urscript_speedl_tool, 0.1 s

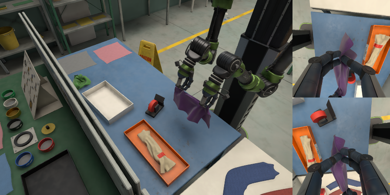R 178 683 726, 0 100 0, 82 0 57, 0, tips 0 -6 143, 12 6 144, -12 6 144. L 274 685 600, 0 100 0, -81 0 -59, 0, tips 0 8 143, 12 -8 145, -12 -7 145. Base. Camera 944, -2 72 69, 100 3 0

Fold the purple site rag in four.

speedl(in_tool([-0.004, -0.002, 0.001, 0.00, 0.00, 0.00]), a=5) # right
rq_move(255) # right
set_thumb([0.000, 0.000, 0.000]) # right
set_index([0.000, 0.000, 0.000]) # right
set_middle([0.000, 0.000, 0.000]) # right
speedl(in_tool([0.004, 0.003, 0.002, 0.00, 0.00, 0.00]), a=5) # left
rq_move(255) # left
set_thumb([0.000, 0.000, 0.000]) # left
set_index([0.000, 0.000, 0.000]) # left
set_middle([0.000, 0.000, 0.000]) # left
set_base([0.002, -0.225, -0.01])
